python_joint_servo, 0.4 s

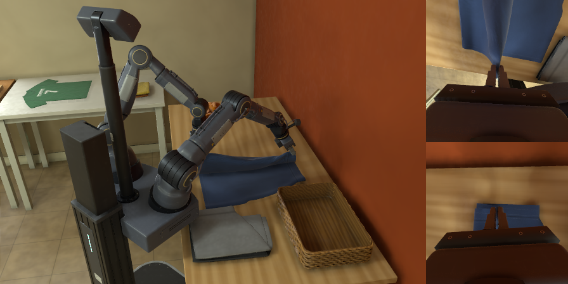R joints -6 65 -19 59 -27 32 51, 729 -273 92, 45 -22 -87, -54 -84 -7, 5. L joints -34 41 7 108 -27 49 27, 362 -28 161, 0 0 -100, -56 -83 0, 5. Torso joints 537. Base. Camera -724 -1103 1111, 63 59 -50, 67 -74 -3
right.servo_j([-0.104, 1.126, -0.332, 1.025, -0.480, 0.557, 0.894])
right.gripper.move(0.005)
left.servo_j([-0.586, 0.708, 0.123, 1.876, -0.478, 0.851, 0.467])
left.gripper.move(0.005)
torso.move(0.537)
base.move(0.000, 0.000, 0.000)

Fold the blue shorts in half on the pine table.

right.servo_j([-0.105, 1.127, -0.332, 1.023, -0.480, 0.558, 0.893])
right.gripper.move(0.003)
left.servo_j([-0.584, 0.707, 0.124, 1.877, -0.477, 0.850, 0.465])
left.gripper.move(0.002)
base.move(-0.031, -0.061, 0.050)
